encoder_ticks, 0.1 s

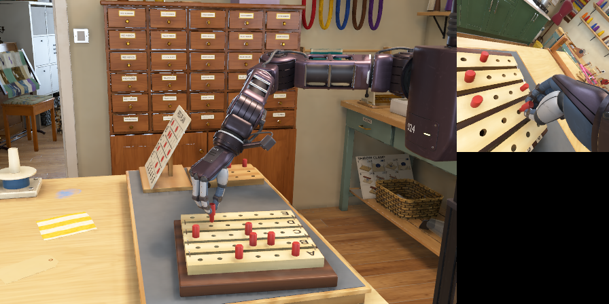R joints 91 25 -104 92 -118 49 -130, 565 17 118, 0 0 -100, 86 51 0, 4, tips 11 30 104, 20 50 105, 5 44 105, -9 36 47, -18 35 43. Torso joints 730. Base. Camera 683 905 480, -16 -95 -27, -99 16 2
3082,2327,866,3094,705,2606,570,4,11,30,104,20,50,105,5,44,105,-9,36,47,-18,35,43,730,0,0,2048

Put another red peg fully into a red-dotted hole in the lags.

3074,2327,863,3087,700,2598,568,0,15,37,102,19,43,103,5,43,104,-9,36,47,-18,34,44,730,0,0,2048
